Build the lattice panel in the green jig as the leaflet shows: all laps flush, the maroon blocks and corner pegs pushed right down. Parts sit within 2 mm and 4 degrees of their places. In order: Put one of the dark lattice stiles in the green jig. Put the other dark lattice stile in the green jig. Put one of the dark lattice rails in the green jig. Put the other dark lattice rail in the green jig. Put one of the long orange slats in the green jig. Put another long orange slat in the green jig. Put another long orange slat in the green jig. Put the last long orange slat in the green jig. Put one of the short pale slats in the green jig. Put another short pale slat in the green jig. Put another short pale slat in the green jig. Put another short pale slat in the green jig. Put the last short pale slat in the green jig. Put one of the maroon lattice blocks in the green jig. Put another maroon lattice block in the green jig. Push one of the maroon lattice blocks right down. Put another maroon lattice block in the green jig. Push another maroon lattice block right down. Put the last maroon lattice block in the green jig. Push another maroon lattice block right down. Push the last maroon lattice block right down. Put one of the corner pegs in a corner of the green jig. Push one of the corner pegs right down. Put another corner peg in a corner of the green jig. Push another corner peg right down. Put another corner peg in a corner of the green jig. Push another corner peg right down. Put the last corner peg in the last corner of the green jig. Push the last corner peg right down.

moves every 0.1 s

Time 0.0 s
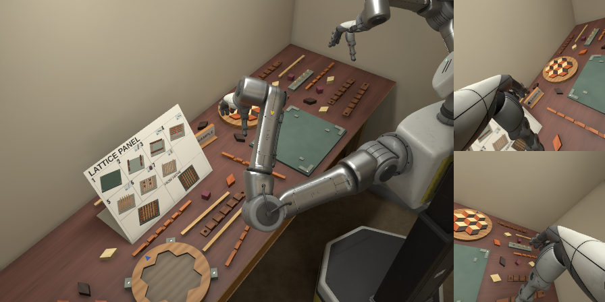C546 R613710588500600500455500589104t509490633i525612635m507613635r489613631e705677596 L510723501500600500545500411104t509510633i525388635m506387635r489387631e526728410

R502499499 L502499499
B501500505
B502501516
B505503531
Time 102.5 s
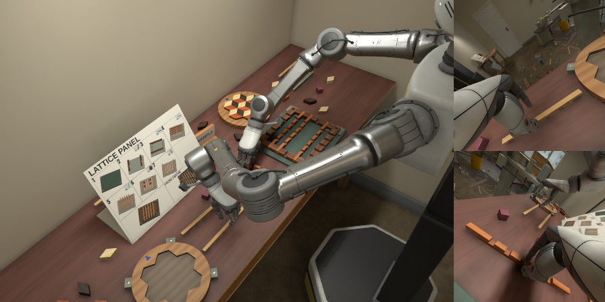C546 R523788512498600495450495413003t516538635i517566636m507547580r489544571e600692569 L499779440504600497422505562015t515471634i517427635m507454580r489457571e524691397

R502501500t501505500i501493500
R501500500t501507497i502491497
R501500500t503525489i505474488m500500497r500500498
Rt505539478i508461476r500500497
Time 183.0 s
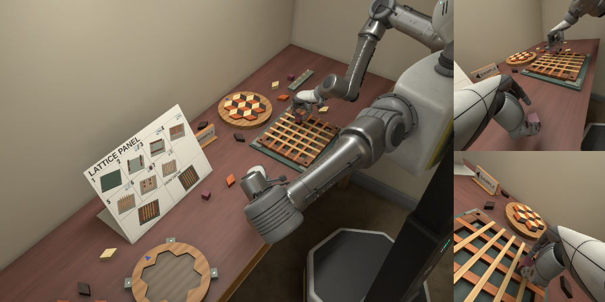C546 R577776568496600503422495562009t516534633i516569635m507549567r489547560e653678602 L537779475538591515527505404025t514478634i516420635m506454580r489456571e528681375

R503502500501502502500t504541480
R503504499t504541480
R502505499t504541480
R501505500t504541480
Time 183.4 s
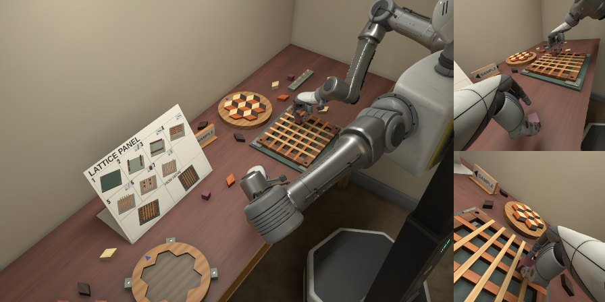C546 R577778568495600504423493563009t516534633i516569635m507549567r489547560e653681602 L537779475538591515527505404025t514478634i516420635m506453580r489456571e528681375

R501505500t504541479
R502505499t504541479
R502505499t504541480
R502505500t504541480
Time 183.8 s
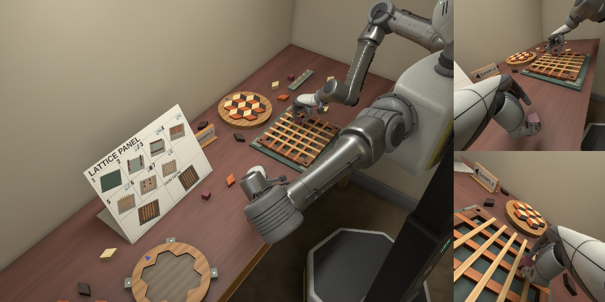C546 R577780568495600504423493563009t516534633i516569635m507549567r489547560e653683602 L537779475538591515527505404025t514478634i516420635m506454580r489456571e528681375

R501505500t504541480
R501504500t504541480
R502503500t504541480
R501499500t503541480i509456475
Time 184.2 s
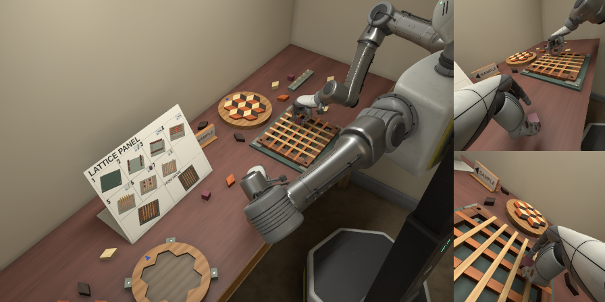C546 R577781568495600504423493563009t516534633i516570635m507549567r489547560e653684602 L537779475538591515527505404025t514478634i516420635m506453580r489456571e528681375

R501499500t503540480
Rt503541480
Rt504541480
Rt503541480
Rt503541480
R502499500t502530488i506467485 L501500500t501497500i500502500
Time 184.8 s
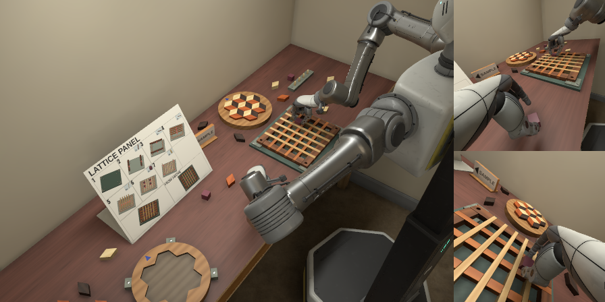C546 R577781568495600504423493563009t516534633i517569635m507549567r489547560e653684602 L537779475538591515527505404025t514478634i516420635m506453580r489456571e528681375

Rt500509497i501490497 L501505500t501494500i500505500
Rt500500499i500501500 L501509499500499500500t501494500
Rt500500499 L501512499t501495500i500505500
Ri501501500 L501512499t501496500i500505500
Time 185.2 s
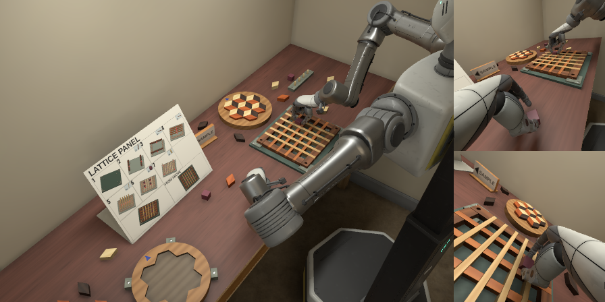C546 R577781568495600504423493563012t516532633i516572635m507549567r489547560e653684602 L537783475538591515528504404017t515472634i516424635m506454580r489456571e529685375

R501499500t500499500 L501509500t501496500i500505500
Rt499497501i500502500 L501506500t501496500i500505500
R501498500t499491501i500507500m500499504r500498504 Lt501496500i500505500
R501496500t498488501i499510500m500499506r500497507 L502500499t500499499i500502499
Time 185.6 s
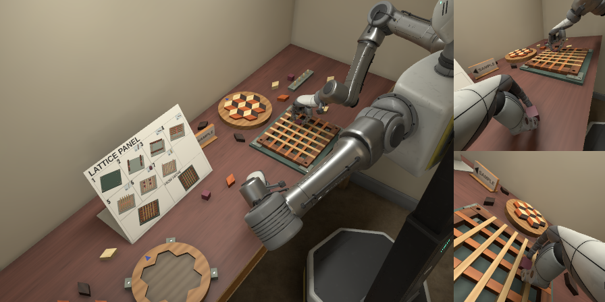C546 R577781568495600504423493563017t515528634i517575635m507548568r489546561e653684602 L537786475538591515528505404012t515468635i517428636m506454580r489456571e529688376

R501492500t499491500i500506500m499499506r500497507 L502500499t502481494i503520494m500499499r500500498
R499490501t500497500i500501500m499500507r500499506 Lt504465485i506535484m500500497r500500497
R490492509t500501500m500500506r500500504 Lt506456478i508543477m500500496r500500497
R484496514m500500505r500500503e494494498 L501497500t506457477r500500497
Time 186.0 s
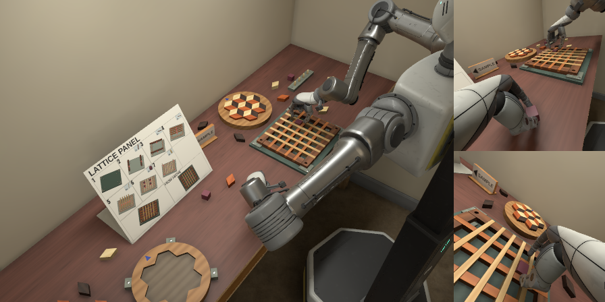C546 R575778570495600504423493563027t514521634i517580635m507547577r489543570e653682602 L537786475538591515528505404008t516466634i517431635m506453577r489456568e529688376

R489502510e493498497 L501489500t506457478m500500497r500500497
R497506503 L502479501500499500500t505458478m500500497r500500497
R501504500 L504471506500498500500t505459479i508544476m500500497r500499497
R503502501m500500501 L506469514500496500500t505459479m500500497r500499497
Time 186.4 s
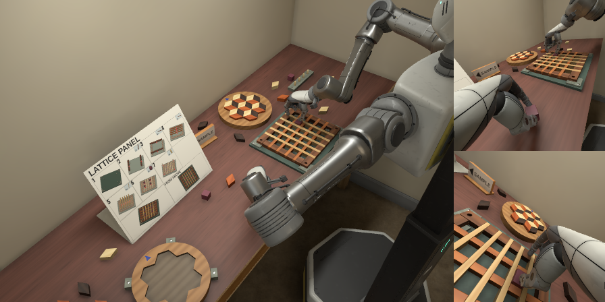C546 R572779572495600504423494563026t514522634i517580635m507547580r489543571e652681602 L538778476538591516529505404008t516465633i517429635m507453573r489456565e528681375

R502496507 L509476526500493500500t505459479m500500497r500499497
R503489516 L512487538500490500500t505459479i508544476m500500497r500499497
R504487529 L515494546500488500500t505459479m500499497
R505490540500499501500e521486509 L517497548500487501500t505459479r500499499
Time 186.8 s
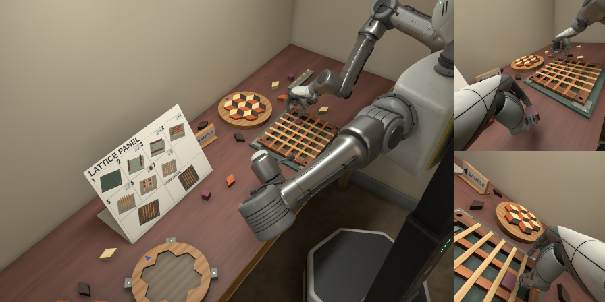C546 R573776579495600504423493563026t514522634i517580635m507547580r489543571e656678604 L542772492536591521542504409008t516465633i517429635m507453569r489455561e525688381

R506494548e522486508 L518498549500487501500t505459479r500499499
R506497552500499500500 L518498549501487501500t505459479m500499499
R505498554 L517498550501486501500t505459479
R506499554500499500500 L517499550500486501500t505459479e503563551
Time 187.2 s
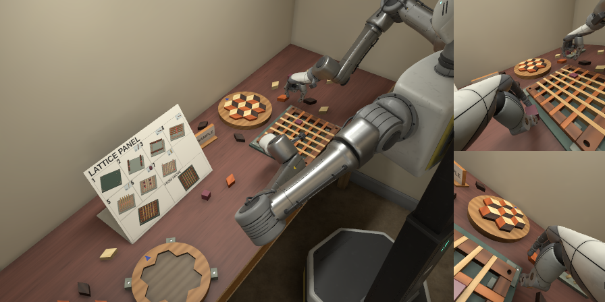C546 R574774602495600504422494562026t514522634i517580635m507547580r489543571e666673607 L549772514530591528560504420008t516465633i517429635m507451568r489454560e523715395

R506499553500499500500 L517499550500487501500t505459479e506557558
R506499554500499500500 L517499549500487501500t505459479e511553561
R506499553500499500500 L516501546500487500500t505459479e515546560
R506498554500499500500 L514502540500489501500t505459479e516537554
